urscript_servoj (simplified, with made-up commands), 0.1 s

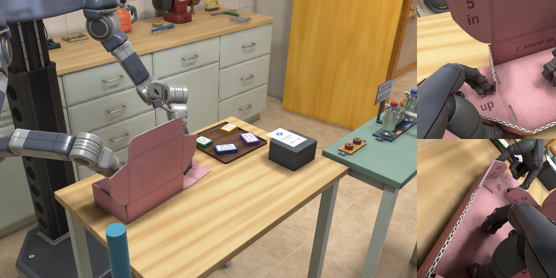R joints 36 53 -66 67 80 -75 -69, 534 -123 18, 6 1 -100, 7 100 1, 57, tips 15 10 124, 24 82 126, 6 82 125, -10 40 66, -21 39 59. L joints 32 33 -55 85 39 -66 32, 534 50 29, -16 -49 -86, -99 8 14, 58, tips 14 -9 124, 24 -83 126, 6 -83 125, -10 -40 66, -21 -39 59. Torso joints 559. Base. Camera 1305 -756 741, -53 70 -48, 79 61 1
right: servoj([0.6310, 0.9182, -1.1550, 1.1698, 1.4019, -1.3105, -1.2053])
right: rq_move(104)
right: set_thumb([0.015, 0.010, 0.124])
right: set_index([0.024, 0.082, 0.126])
right: set_middle([0.006, 0.082, 0.125])
right: set_ring([-0.010, 0.040, 0.066])
right: set_little([-0.021, 0.039, 0.059])
left: servoj([0.5522, 0.5823, -0.9617, 1.4919, 0.6893, -1.1596, 0.5651])
left: rq_move(100)
left: set_thumb([0.014, -0.009, 0.124])
left: set_index([0.024, -0.083, 0.126])
left: set_middle([0.006, -0.083, 0.125])
left: set_ring([-0.010, -0.040, 0.066])
left: set_little([-0.021, -0.039, 0.059])
set_torso([0.559])
set_base([0.000, 0.000, 0.0000])

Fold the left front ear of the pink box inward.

right: servoj([0.6227, 0.8957, -1.1686, 1.1345, 1.3869, -1.2873, -1.2350])
right: rq_move(107)
right: set_thumb([0.016, 0.014, 0.125])
right: set_index([0.024, 0.088, 0.126])
left: servoj([0.3762, 0.6991, -0.9382, 1.3450, 0.7262, -1.1632, 0.6896])
left: rq_move(104)
left: set_thumb([0.015, -0.011, 0.124])
left: set_middle([0.006, -0.082, 0.125])
set_torso([0.558])
set_base([0.000, 0.000, 0.0001])
